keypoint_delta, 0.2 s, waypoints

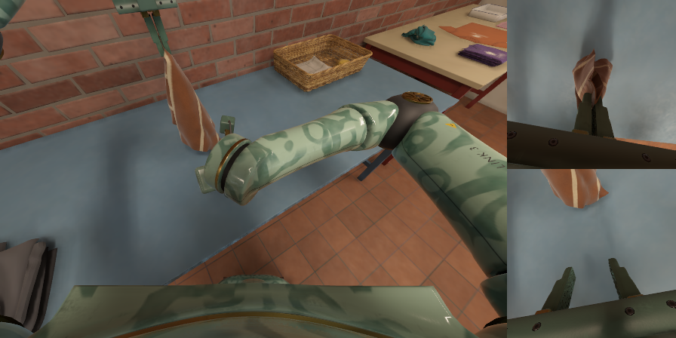R -79 354 222, -30 83 48, 91 10 40, 51. L -215 176 466, 0 100 -1, 90 0 44, 3. Base. Head 0 56. Camera 498, 0 83 56, 100 0 0

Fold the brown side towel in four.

L507487485491499509501499509 B500500500
